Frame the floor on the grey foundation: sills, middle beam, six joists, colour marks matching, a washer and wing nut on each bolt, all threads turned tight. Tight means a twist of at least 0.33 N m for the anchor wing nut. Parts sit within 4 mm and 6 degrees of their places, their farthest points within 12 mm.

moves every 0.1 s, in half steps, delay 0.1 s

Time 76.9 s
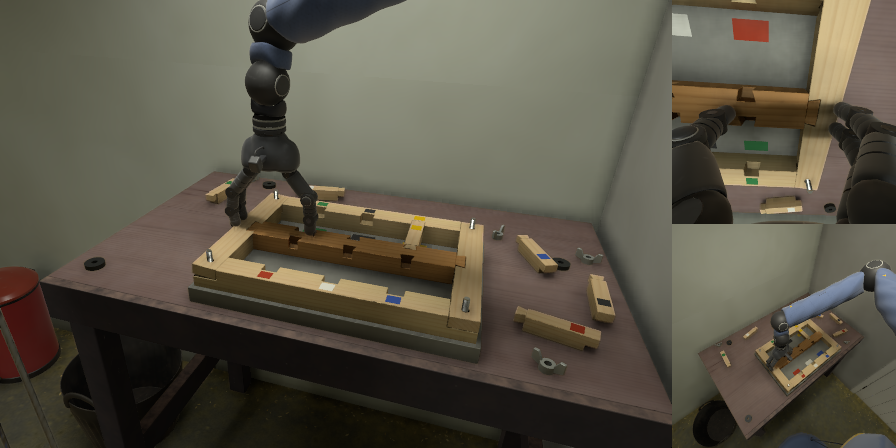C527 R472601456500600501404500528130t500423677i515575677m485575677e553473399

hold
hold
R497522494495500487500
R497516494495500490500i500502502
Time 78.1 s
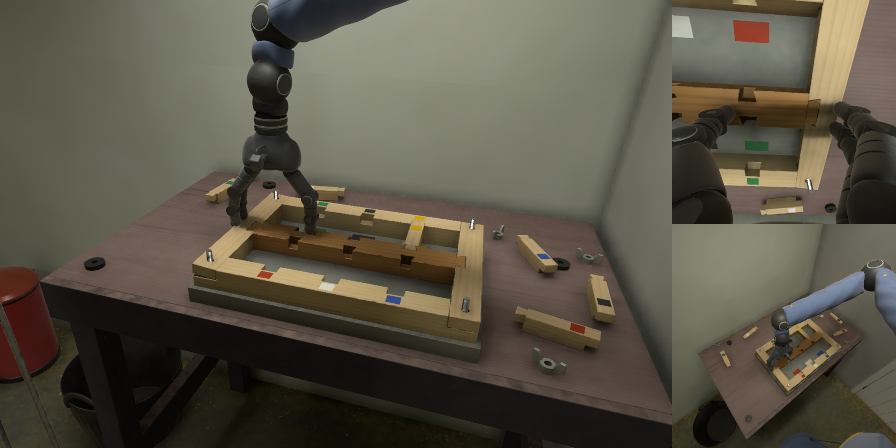C527 R472600456499600501404499529130t500423676i515575679m485576679e553472398

R496500496i500502499m500501499
R496504496t500501500i500501499
R496510496498498496500
R497514497498498493500i500501499
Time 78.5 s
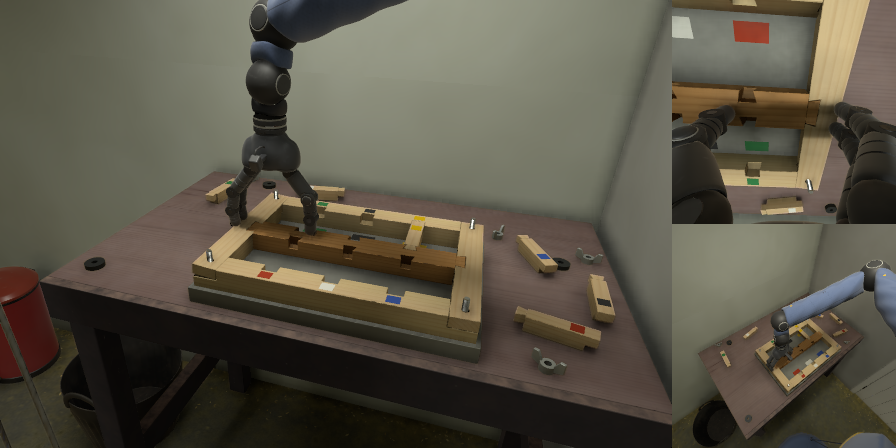C527 R472600456500600501404499529131t500423677i515576678m485576678e553473399

R497520497497498492500e481504526
R496526496497500489500
R496530496495500487500m500500501
R496536496494500486500i500500501
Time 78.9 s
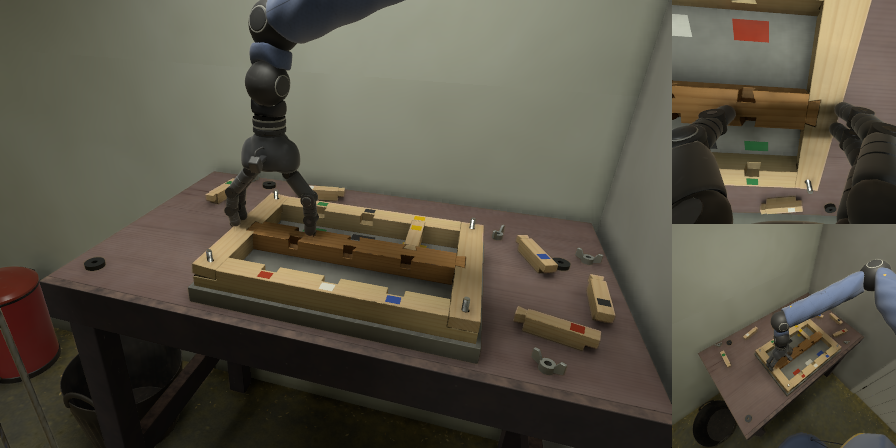C527 R472601456500600501404500528131t500423676i515576677m485576677e553472399

R497540497492500485500
R499540499
R500540500i500501502
hold
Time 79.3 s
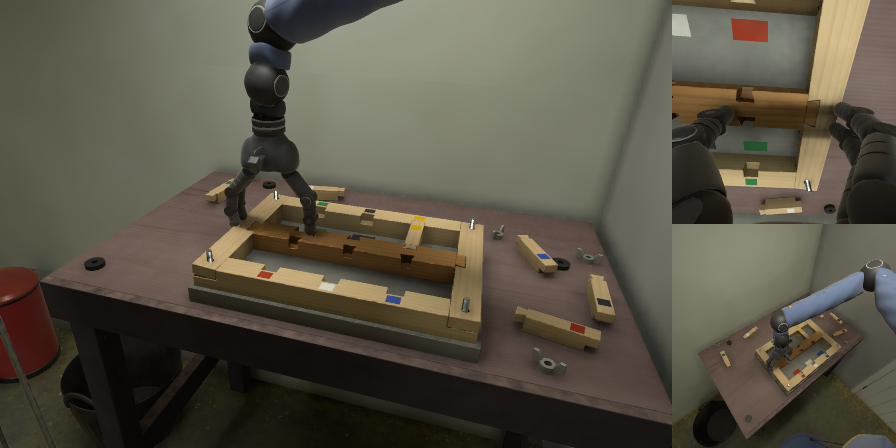C527 R472601456500600501404500528131t500422676i515575677m485575677e552472400

hold
R498540493t500503501i500501502m500502502
R497540489
hold
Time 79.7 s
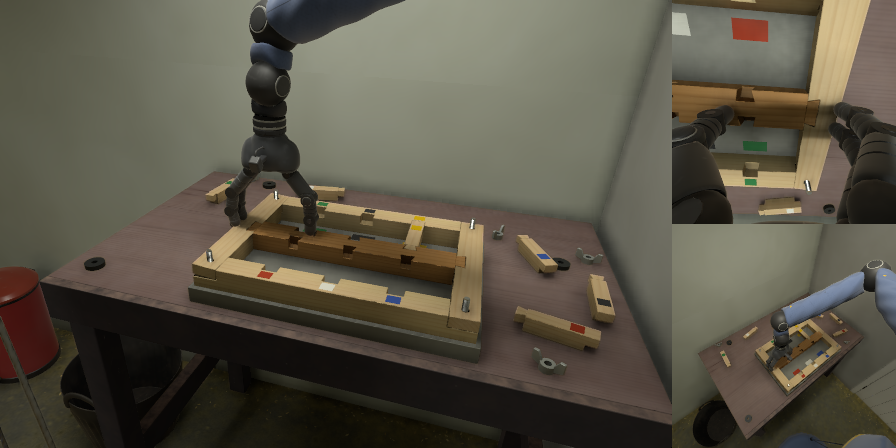C527 R472601456499600501404499528131t500421676i515575677m485575677e553473400

Rt500504501i500502502m500502502
R497540492
R497540494
Rt500504501m500502501
Rt500505502
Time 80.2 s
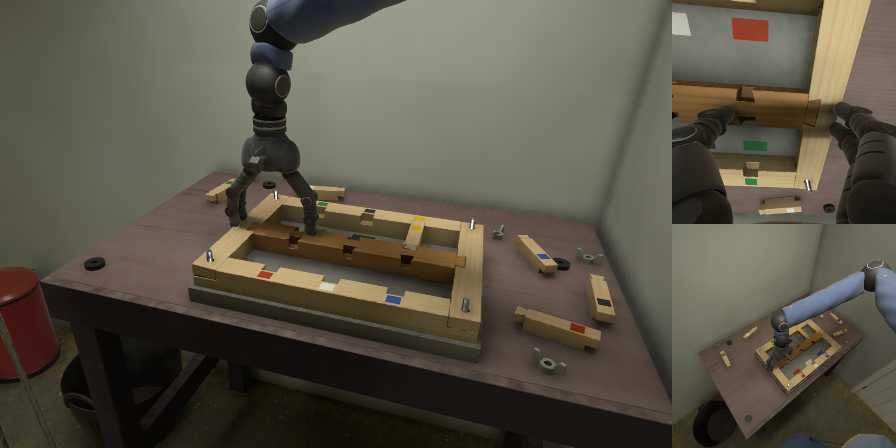C527 R472601456499600501404499528131t500422676i515576678m485575678e553473399

hold
Rm500502501
hold
Rt500505501
R497534494495502485500
